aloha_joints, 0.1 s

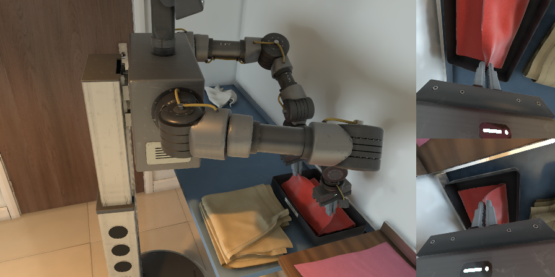R joints 94 22 -124 94 -50 -11 63, 577 -186 104, 24 4 -97, -96 -15 -24, 4. L joints 94 -4 -124 86 -58 -8 99, 546 23 103, 24 3 -97, -96 -14 -24, 6. Torso joints 798. Base. Camera -16 -912 924, 18 81 -56, 98 -18 5
[1.633, -0.077, -2.168, 1.493, -1.012, -0.132, 1.726, 0.05, 1.637, 0.380, -2.170, 1.649, -0.879, -0.199, 1.091, 0.04, 0.798, 0.000, 0.000, 0.000]

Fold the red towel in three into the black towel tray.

[1.616, -0.069, -2.155, 1.467, -1.019, -0.137, 1.696, 0.06, 1.614, 0.380, -2.145, 1.613, -0.891, -0.188, 1.063, 0.00, 0.798, 0.000, 0.000, 0.000]
